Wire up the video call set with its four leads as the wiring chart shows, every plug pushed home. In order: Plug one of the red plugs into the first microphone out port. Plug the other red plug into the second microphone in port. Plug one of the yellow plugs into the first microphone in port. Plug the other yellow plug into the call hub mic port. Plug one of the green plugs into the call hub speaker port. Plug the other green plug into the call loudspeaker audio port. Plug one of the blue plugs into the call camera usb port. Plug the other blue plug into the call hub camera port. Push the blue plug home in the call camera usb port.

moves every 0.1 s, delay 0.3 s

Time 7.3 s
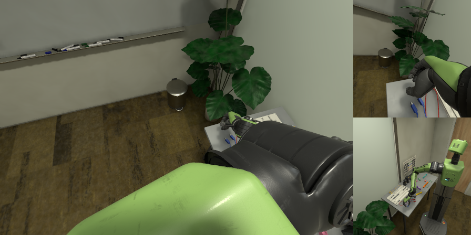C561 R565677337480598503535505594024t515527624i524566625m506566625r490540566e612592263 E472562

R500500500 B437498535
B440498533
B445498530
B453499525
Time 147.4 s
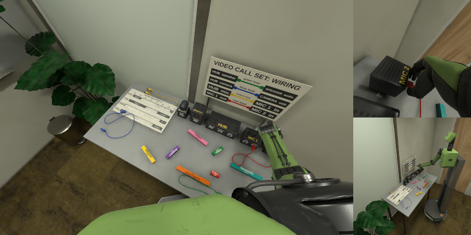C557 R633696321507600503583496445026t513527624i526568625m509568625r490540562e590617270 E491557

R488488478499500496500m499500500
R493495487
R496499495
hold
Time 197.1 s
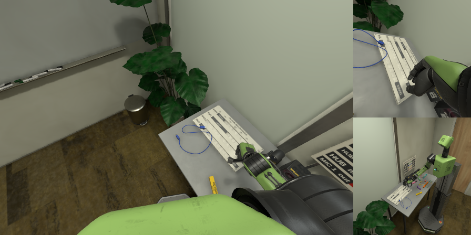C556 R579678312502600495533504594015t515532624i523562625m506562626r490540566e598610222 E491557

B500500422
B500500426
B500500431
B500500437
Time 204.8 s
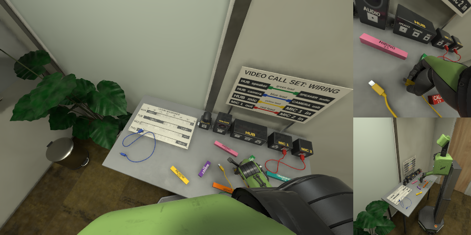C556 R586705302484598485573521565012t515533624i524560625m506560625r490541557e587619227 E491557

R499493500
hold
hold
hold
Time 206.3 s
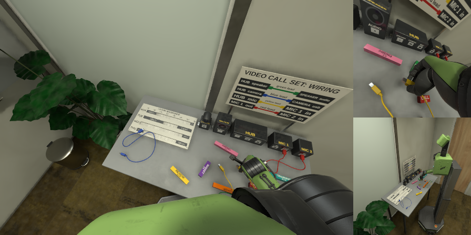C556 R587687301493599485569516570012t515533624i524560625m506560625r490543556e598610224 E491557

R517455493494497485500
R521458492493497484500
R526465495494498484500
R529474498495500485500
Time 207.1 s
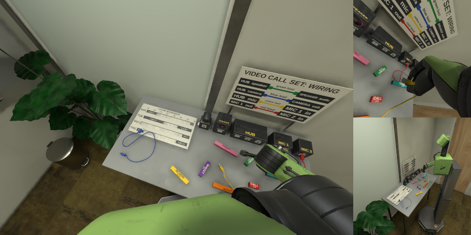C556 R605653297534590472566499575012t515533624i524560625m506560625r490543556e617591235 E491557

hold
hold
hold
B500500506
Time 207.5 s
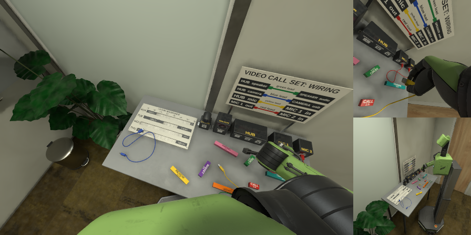C556 R607653298535589471567498574012t515533624i524560625m506560625r490543556e617591236 E491557

R499500500500500500500 B500500521
R499500501 B500500538
B500500546
R499500502 B500500541
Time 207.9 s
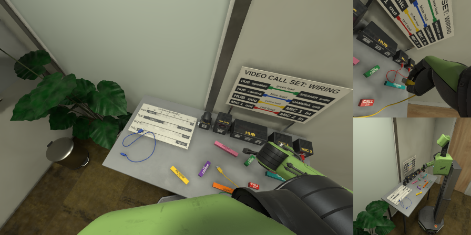C556 R607653298535589471567498574012t515533624i524560625m506560625r490543556e617591237 E491557

Rt501522492m500491497 B500500526
hold
hold
R500500498
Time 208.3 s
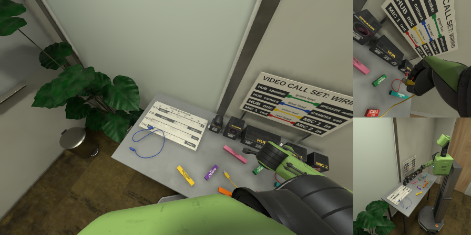C557 R607653298535589471567498574012t515533624i524560625m506560625r490543556e617592236 E491557

hold
hold
hold
hold
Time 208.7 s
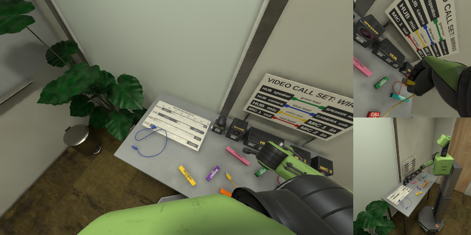C556 R607653298535589471567498574012t514533624i524560625m507561626r490543556e617591236 E491557

hold
R515507486496505496500
R529514473492510492500t504522492i498491497m499490495
R534517470494514492500
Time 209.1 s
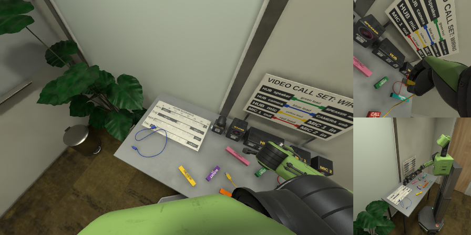C556 R607653298535589471567498574012t514533624i524560625m507561626r490543556e617591236 E491557

R532517474497516493500
R528516479501517494500
R524515483504517494500
R521514487506516495500
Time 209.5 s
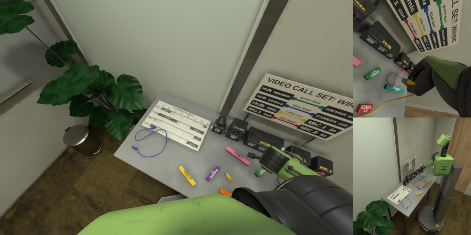C556 R619659287537583458578496563012t514533624i523560625m507560625r490543556e617590233 E491557

R520514490507516495500
R518514492508516495500
R516513493508516495500
R514513495509515495500
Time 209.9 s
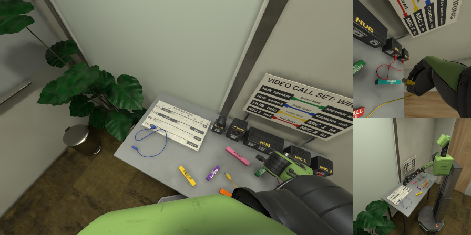C556 R629666281533583455590486541012t515533624i523560625m507560625r490543556e615593232 E491557

R513513496509515495500
R513513497510514495500
R511514498510514495500
R511515500510514496500
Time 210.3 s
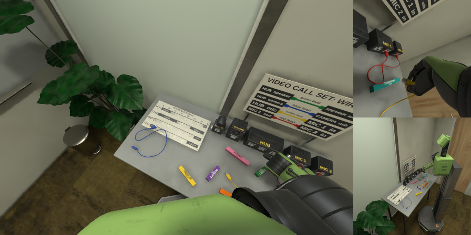C556 R636672278528586458596476516012t515533624i523560625m507560625r490543556e612598232 E491557

R510516502511514496500
R509517504512514496500
R509518506512514496500
R508521510513512498500
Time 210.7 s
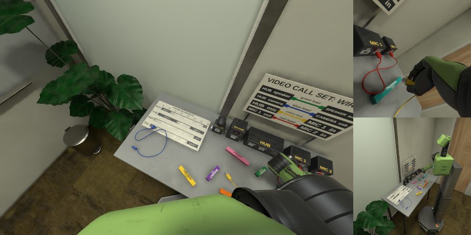C556 R641679278526590466595470491012t515533624i523560625m507560625r490543556e608603235 E491557

R508523514515510499500
R507527518516508501500
R506528521516505502500
R504520516512502503500
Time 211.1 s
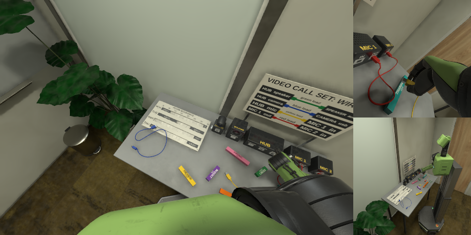C556 R644688282523595479589470466012t515533624i523560625m507560625r490543556e603609240 E491557

R502510510506500502500
R500504504503500501500
R500501501501500500500
hold
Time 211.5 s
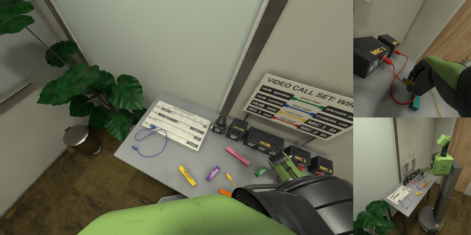C556 R647698290519598496588481456012t515533624i523560625m507560625r490543556e600613245 E491557

hold
hold
hold
hold
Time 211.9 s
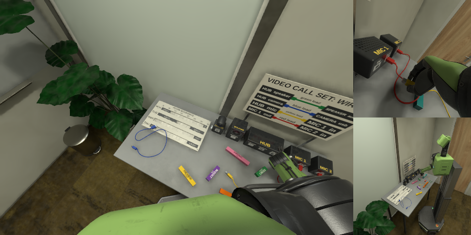C556 R647699291519598497588482456012t515533624i523560625m507560625r490543556e600613245 E491557

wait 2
R509502518501502501500
R518503536502503502500
R518502537502502503500
R513501527501501503500
R509500515501500502500
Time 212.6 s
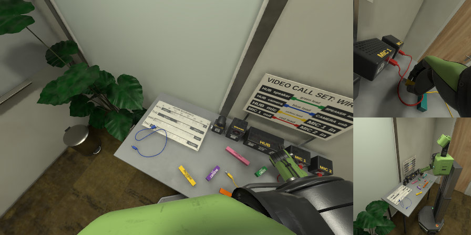C556 R651700299517599499587484453012t515533624i523560625m506560625r490543556e598614255 E491557

R505499508
R502498503501500500500
hold
hold
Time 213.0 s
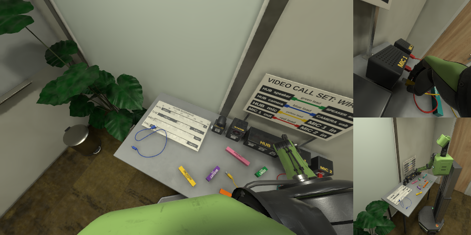C556 R655700307514599500587488453012t515533624i523560625m506560625r490543556e596614265 E491557

hold
R502500502t503525490i499489496m499490496
R503500503500500501500t503527489m499489496
R502500504i498488496
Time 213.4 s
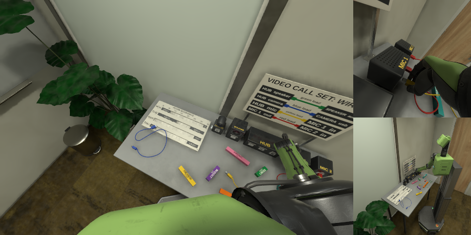C556 R655700307514599500587488452012t515533624i523560625m506560625r490543556e596614265 E491557

R501500503m499488495
R501500502t504527489
R501500502
R502500501501500500500
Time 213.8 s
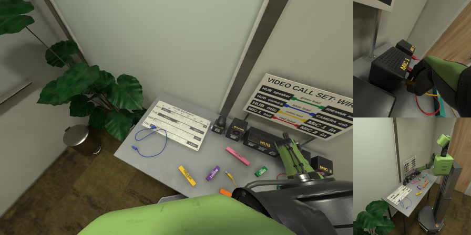C556 R656700308513599500587489452012t514534624i524560625m506561626r490543556e596613267 E491557

R502501500
R501499500500500500500
R500497500
R499497501
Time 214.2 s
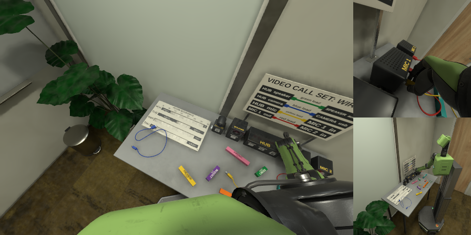C556 R656701309512599501587490452011t514534624i523560625m506561626r490543556e596613269 E491557

R498499502
R498501503
R499502502
R501501502
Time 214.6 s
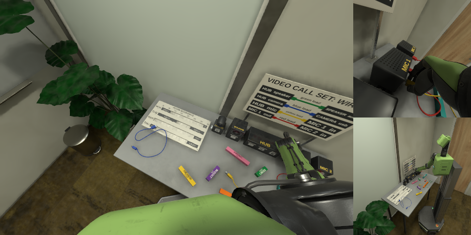C556 R656700309513599500587489452012t514534624i523560625m506560625r490543556e596613268 E491557

R501499502
R501499502
hold
hold
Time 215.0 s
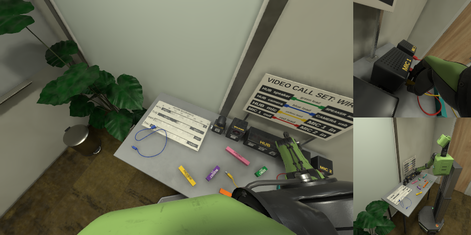C556 R656700310512599501587490452012t514534624i523560625m505560626r490543556e596613270 E491557

R500499503500500500500
R500499504
R501500504
R502500504
R501500504501499500500
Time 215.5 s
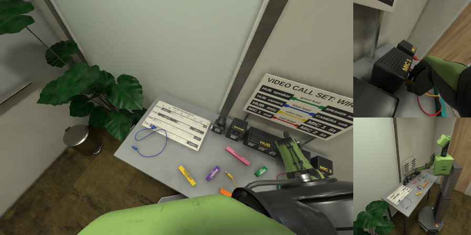C556 R656700310512599500587490452011t514534624i523560625m505561626r490543556e596613270 E491557

R501499505
hold
hold
hold
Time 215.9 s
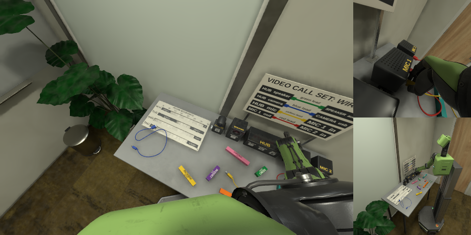C556 R657700310512599501587490452011t513534624i523560625m505561626r490543556e596613271 E491557

R498500499500500499500
R496500494
R496501493499500499500
R498501495
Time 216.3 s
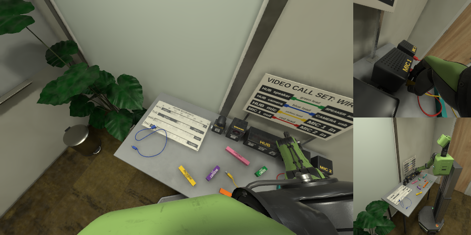C556 R657700310512599501587490452011t513534624i523560625m505561626r490543556e596613270 E491557

R500500499
R501500501
R502500503
R502500504501500500500
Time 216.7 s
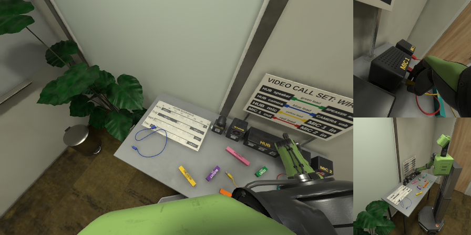C556 R656700308513599500587489453012t514534624i523560625m506561626r490543556e596613267 E491557

R501500503
R501500501500500500500
R502501500
R502501500500500500500
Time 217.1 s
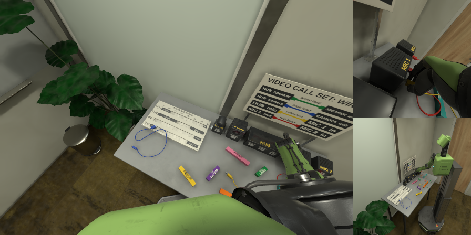C556 R656701309513599501587489452012t514534624i523560625m506561626r490543556e596613268 E491557

R501499500
R501497501
R499498502
R498499502
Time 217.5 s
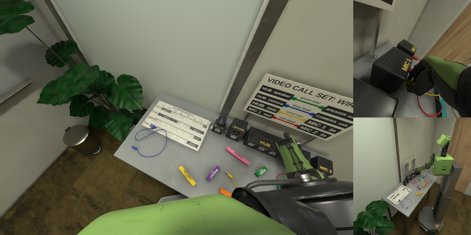C556 R657701309512599501587490453011t513534624i523560625m506561626r490543556e596613269 E491557

R498501502
R500502502500500501500
R501501502
R501500502t506526489i498488495
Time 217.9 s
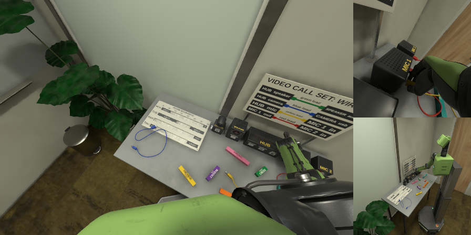C556 R656700309512599501587490453012t514534624i523560625m506561626r490543556e596613269 E491557

R501499502
hold
hold
R501500503
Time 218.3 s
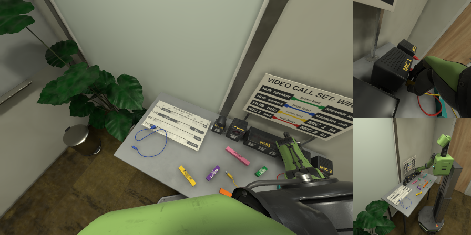C556 R657701310511599501587490452011t514534624i523560625m505561626r490543556e596613271 E491557

R502500504501500500500
R502499505
R502499506
hold
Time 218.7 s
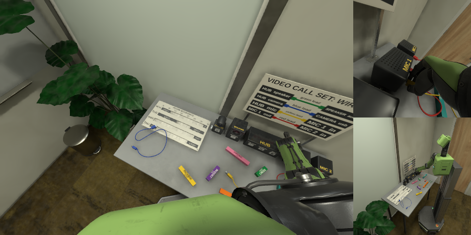C556 R657701310511599500587490452011t513534624i523560625m505561626r490543556e596612271 E491557

hold
hold
R501499505t504514495i499494498m500494497
R501500504t501500500i500500501m500499500
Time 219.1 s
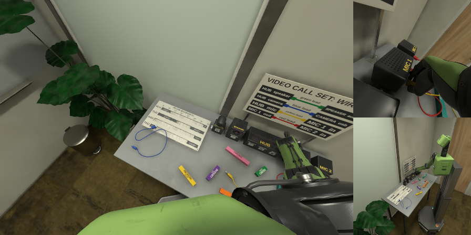C556 R657701310511599501587491452011t513534624i523559625m505561626r490543556e596612272 E491557

Rt500499500i500502500m500501500
R500500503t500498500i500503500m500503500
R498501498500499499500t500497500i500504500m500504500
R497502493500498499500t501496500i500503500m500504500
R497502493r500499502
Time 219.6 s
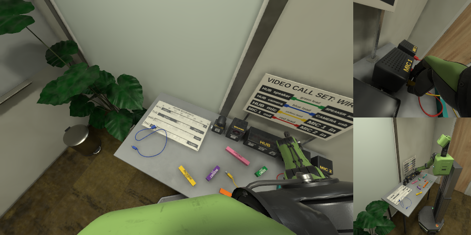C556 R657701311511599502587491452015t512532624i523561625m505562626r490543556e595612272 E491557

Rt502498500r500499505
Rr500499505
Rm501500499r500499505
Rt501500500i501501500r500499505
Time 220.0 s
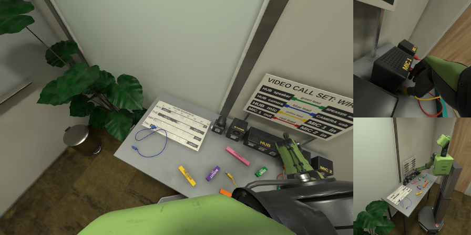C556 R656701309512599502588490454023t513528624i523565625m505566626r490542557e596613268 E491557

Rr500499504
Rr500499503
hold
hold
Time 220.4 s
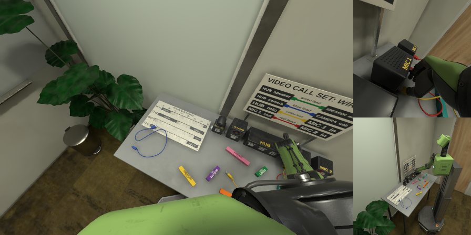C556 R656701309512599502588490454023t514528624i524565625m506566625r490541564e596613268 E491557

R500499499
hold
R500499498
R499499499500500500500
